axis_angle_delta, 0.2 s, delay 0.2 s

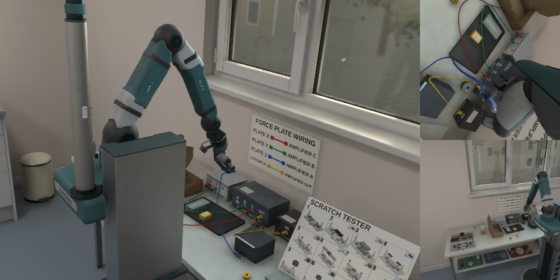R -1 -447 311, -62 -33 -71, 78 -33 -53, 2, tips 18 34 106, 19 58 108, 7 45 63. Base. Camera -1092 573 1012, 72 -59 -36, -62 -79 6

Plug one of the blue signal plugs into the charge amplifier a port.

position: -4.0 4.8 5.0; rotation: 0.55 -0.05 -0.84 6.7; gripper: 0.0; thumb: 0.1 0.8 -0.4; index: 0.1 -0.8 -0.5; middle: 0.0 0.0 0.0
base: 0.0 0.0 0.0
